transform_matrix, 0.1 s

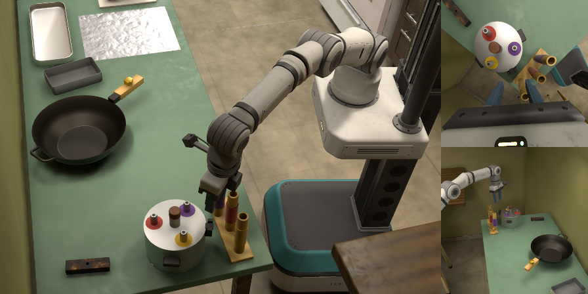R 526 552 209, 7 -6 -100, -51 -86 2, 46. Camera 600 1373 1250, -6 -69 -72, -100 4 5
matrix: 0.858 -0.508 0.070 0.526 -0.505 -0.861 -0.060 0.552 0.090 0.016 -0.996 0.209; gripper: 0.046

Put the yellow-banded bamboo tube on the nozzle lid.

matrix: 0.918 -0.311 0.247 0.503 -0.298 -0.950 -0.092 0.555 0.264 0.011 -0.965 0.207
